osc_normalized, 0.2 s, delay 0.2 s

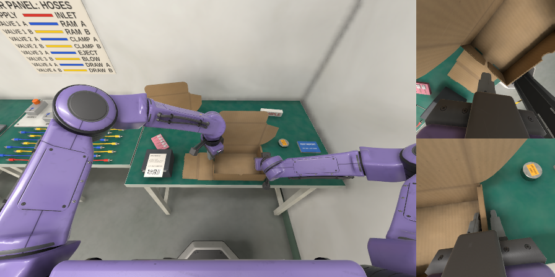R 519 -255 27, 62 -9 -78, 0 -99 12, 23. L 494 -14 101, 3 1 -100, -85 -52 -3, 0. Base. Head 0 52. Camera 121 1 700, 62 0 -79, 0 -100 0

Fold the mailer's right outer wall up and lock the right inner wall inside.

[-0.001, 0.015, 0.010, 0.044, 0.003, -0.002, 0.99, 0.016, 0.224, -0.095, -0.011, 0.010, 0.379, 1.00, 0.000, 0.000, 0.000, 0.000, 0.000]
